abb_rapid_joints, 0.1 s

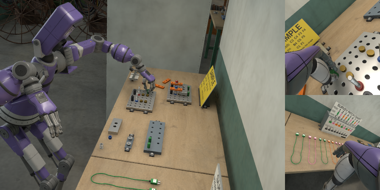R joints 143 93 -76 124 -98 101 -132, 375 -406 318, 0 0 -100, 92 -38 0, 96, tips 15 -12 123, 21 106 124, 4 106 125, -13 107 122. L joints 125 85 -115 83 100 -36 -13, 501 520 54, 2 0 -100, -100 9 -2, 7, tips 15 -36 124, 24 -56 125, 7 -60 125, -10 -43 56. Torso joints 428. Base. Camera 939 -1139 954, -24 84 -48, 95 31 7
T_ROB_R: MoveAbsJ [143.4,92.8,-76.3,124.0,-97.7,101.5,-131.8], vmax, fine, tool0;
T_ROB_R: g_MoveTo 96.0;
T_ROB_R: Set_thumb [15.0,-12.1,123.1];
T_ROB_R: Set_index [21.1,105.7,124.2];
T_ROB_R: Set_middle [4.0,106.3,125.3];
T_ROB_R: Set_ring [-12.5,106.7,121.6];
T_ROB_L: MoveAbsJ [124.5,85.1,-114.7,82.9,100.5,-36.3,-12.6], vmax, fine, tool0;
T_ROB_L: g_MoveTo 6.8;
T_ROB_L: Set_thumb [15.1,-36.1,124.1];
T_ROB_L: Set_index [24.0,-56.2,125.1];
T_ROB_L: Set_middle [6.6,-59.7,125.2];
T_ROB_L: Set_ring [-9.9,-42.7,55.5];
Set_torso [428.0];
Set_base [0.0,0.0,0.0];

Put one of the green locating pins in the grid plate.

T_ROB_R: Set_thumb [14.9,-12.0,123.1];
T_ROB_L: MoveAbsJ [123.8,84.8,-114.9,82.7,100.9,-35.4,-12.9], vmax, fine, tool0;
T_ROB_L: g_MoveTo 0.0;
T_ROB_L: Set_thumb [16.0,-47.7,120.2];
T_ROB_L: Set_index [22.6,-51.2,123.2];
T_ROB_L: Set_middle [6.4,-52.7,122.2];
T_ROB_L: Set_ring [-9.8,-42.1,55.7];
